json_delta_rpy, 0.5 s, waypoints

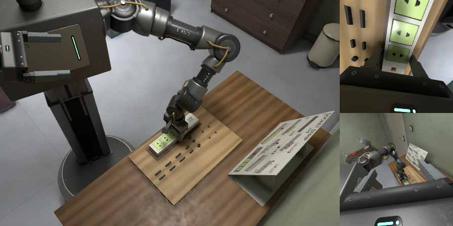R 310 22 692, 7 95 -29, 99 -10 -8, 110. L 288 378 52, 0 0 -100, -96 -29 0, 70. Camera 862 21 1157, -51 29 -81, 45 89 3

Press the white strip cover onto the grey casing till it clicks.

{"right": {"position": {"x": 0.4, "y": 0.4, "z": -0.3}}, "left": {"position": {"x": -0.3, "y": 2.3, "z": 24.4}, "rotation": {"roll": -0.6, "pitch": 0.0, "yaw": 0.0}, "grip": 1.00}}
